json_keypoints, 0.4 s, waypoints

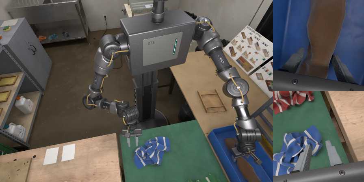R 428 -270 990, 47 -11 -88, -24 -97 0, 34. L 674 346 876, 22 22 -95, -11 -96 -25, 68. Base. Camera 737 -310 1864, -61 16 -77, 29 95 -4
{"right": {"points": [371.8, -256.5, 1095.0, 434.7, -243.8, 990.0, 421.4, -296.7, 989.9]}, "left": {"points": [647.8, 319.3, 989.6, 669.3, 303.7, 864.5, 679.1, 388.5, 886.7]}, "base": [0.0, 0.0, 0.000]}

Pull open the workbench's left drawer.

{"right": {"points": [371.4, -256.4, 1095.2, 434.3, -243.8, 990.2, 421.1, -296.6, 990.1]}, "left": {"points": [618.0, 322.8, 1110.3, 638.2, 292.5, 987.1, 648.7, 383.0, 1001.0]}}
